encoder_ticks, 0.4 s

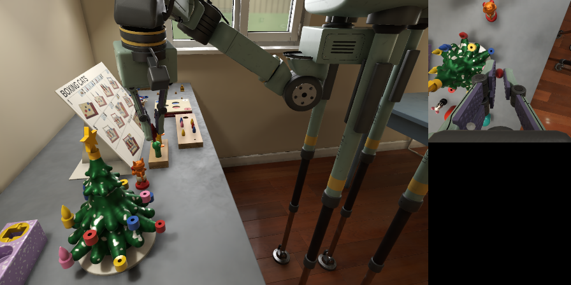R joints 0 121 -82 87 -65 109 -31, 580 347 243, 10 -18 -98, -86 -51 1, 11. Torso joints 608. Base. Camera 432 728 422, 7 -87 -48, -100 -9 1
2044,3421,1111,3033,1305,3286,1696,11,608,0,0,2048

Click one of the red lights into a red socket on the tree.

1790,3358,988,2719,1195,3282,1554,0,608,0,0,2048
